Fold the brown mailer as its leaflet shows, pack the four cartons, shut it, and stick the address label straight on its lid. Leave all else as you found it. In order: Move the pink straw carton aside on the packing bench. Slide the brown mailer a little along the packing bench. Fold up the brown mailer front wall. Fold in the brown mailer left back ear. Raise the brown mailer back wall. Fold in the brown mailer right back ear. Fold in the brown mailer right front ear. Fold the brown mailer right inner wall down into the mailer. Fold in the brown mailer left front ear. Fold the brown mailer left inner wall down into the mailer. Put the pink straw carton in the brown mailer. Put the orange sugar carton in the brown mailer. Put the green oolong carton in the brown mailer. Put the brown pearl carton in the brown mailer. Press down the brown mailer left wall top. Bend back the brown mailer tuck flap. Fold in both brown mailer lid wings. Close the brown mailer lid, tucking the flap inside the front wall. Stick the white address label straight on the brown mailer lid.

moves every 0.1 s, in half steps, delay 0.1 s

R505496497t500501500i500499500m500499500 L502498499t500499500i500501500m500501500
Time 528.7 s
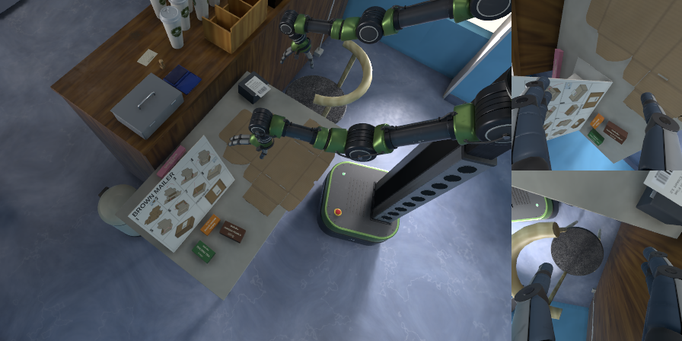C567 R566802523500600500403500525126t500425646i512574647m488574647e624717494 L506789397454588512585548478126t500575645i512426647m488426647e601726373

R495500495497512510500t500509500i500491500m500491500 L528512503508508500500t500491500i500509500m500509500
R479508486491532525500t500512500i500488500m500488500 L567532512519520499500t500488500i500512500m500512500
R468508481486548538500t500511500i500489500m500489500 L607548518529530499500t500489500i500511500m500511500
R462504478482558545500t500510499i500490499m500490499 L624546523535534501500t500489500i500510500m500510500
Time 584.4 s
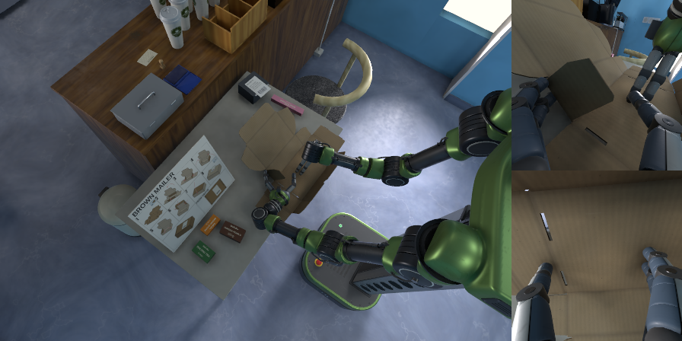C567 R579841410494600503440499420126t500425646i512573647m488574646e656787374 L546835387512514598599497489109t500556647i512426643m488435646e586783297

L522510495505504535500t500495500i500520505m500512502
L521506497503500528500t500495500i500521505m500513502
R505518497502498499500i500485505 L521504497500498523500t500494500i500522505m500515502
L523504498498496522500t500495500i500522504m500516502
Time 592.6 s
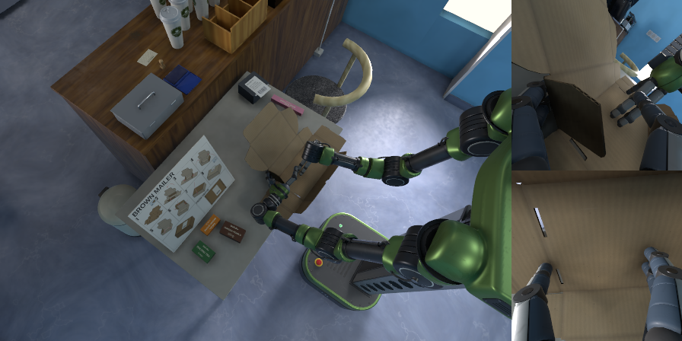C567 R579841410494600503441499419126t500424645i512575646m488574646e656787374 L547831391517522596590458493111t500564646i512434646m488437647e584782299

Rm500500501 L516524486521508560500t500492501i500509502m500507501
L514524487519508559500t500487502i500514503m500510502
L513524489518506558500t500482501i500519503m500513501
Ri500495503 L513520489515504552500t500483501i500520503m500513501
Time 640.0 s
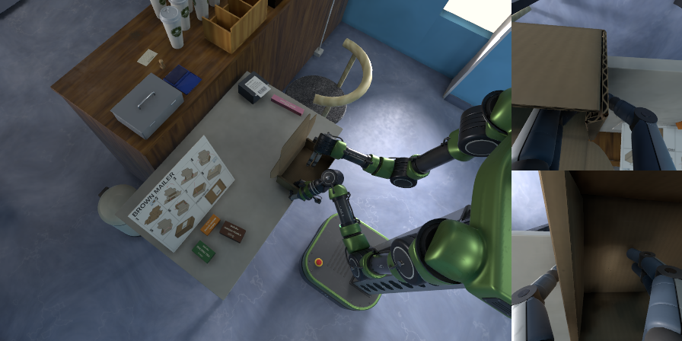C567 R588840416488599497455491411091t500448645i512552647m488561647e668790373 L559838370461586532438501421003t500509642i512489644m488489644e615790284

R513406497478494529500t500502500i500499500m500501500
R518396494475496524500t500511500i500492500m500496501
R515398491473496522500t500501500i500499500m500499500
R498414475474496520500t500502500i500496500m500493500 Lt500480490i500512495m500517492
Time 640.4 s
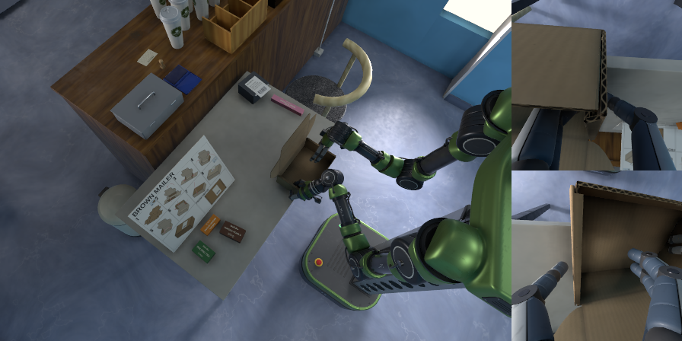C567 R589826415470594484462473412087t500450646i512551647m488558647e674790372 L559838371461586532438501421003t500509642i512488644m488489644e615790284

R477434455477494517500t500493500i500503500m500496499 Lt500483491i500510496m500515493
R459450435477492515500i500503500 Lt500480489i500513495m500517492
R450458425478490513500 Lt500477487i500515494m500519491
R444462421478490513500 Lt500476486i500517493m500521490
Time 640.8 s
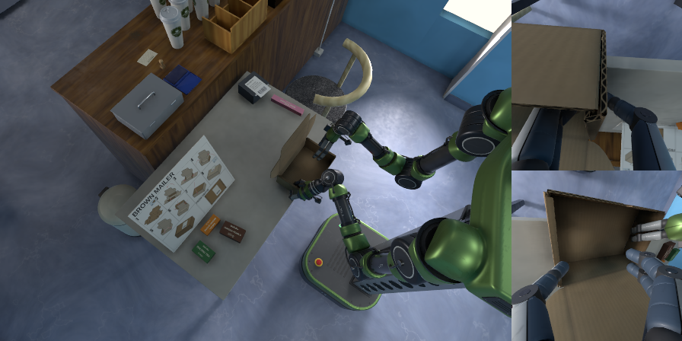C567 R586813409460587470469456416085t500449646i512550647m488552647e672790373 L559838371461586532438501421003t500509642i512488644m488489644e615790284

R448466424480492511500 Lt500475485i500517492
R462476447485494509500
R483486471
R496496491
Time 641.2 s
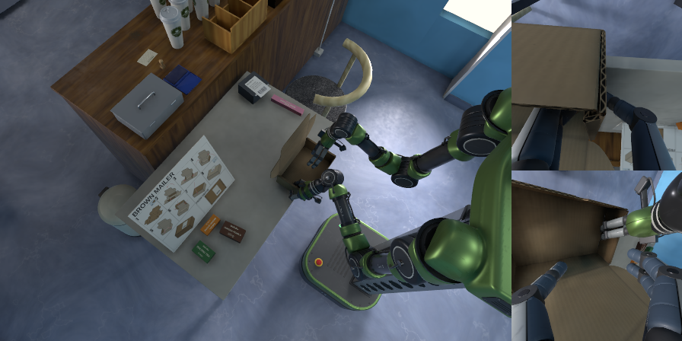C567 R577807396457580458476445420087t500447646i512552647m488552647e668790374 L559838371461586532438501421003t500509642i512488644m488489645e615790284

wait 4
R502498499
hold
hold
R502500499
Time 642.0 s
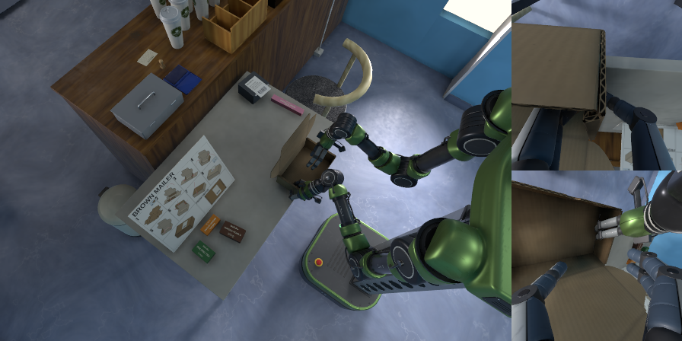C567 R576806395456579457477444421087t500447646i512552647m488552647e668790374 L559838371461586532438501421003t500509642i512488644m488489645e615790284

hold
Lt500476486m500522489
hold
B504502500
B514508501
Lt500478488i500515494m500520490 B527516503
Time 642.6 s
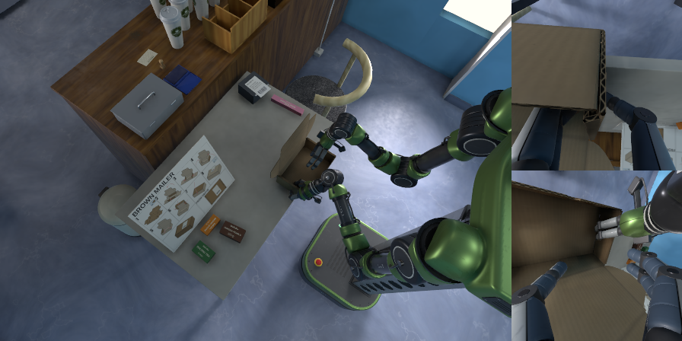C567 R576806395456579457477444421087t500447646i512552647m488552647e667790374 L558838371461586532438501421003t500509642i512488644m488489645e614790284

L492502500501500498500t500483491i500511496m500516492 B539523504
Lt500480489i500513495m500519491 B546526504
Lt500484492i500510496m500515493 B547527504
Lt500483491i500512495m500517492 B542523504
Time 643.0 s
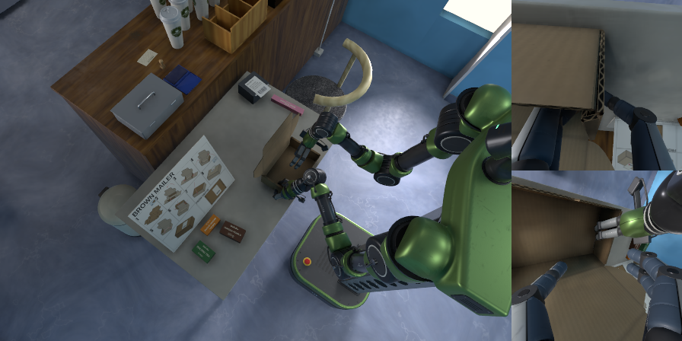C567 R555806396457579456478444420087t500447646i512552647m488552647e650790376 L537838371461587532439501421003t500509642i512488645m488489645e598790285

Lt500480489i500514494m500519491 B531517503
Lt500477487i500517493m500521490 B516509501
Lt500476486i500518492m500523489
Lm500523488
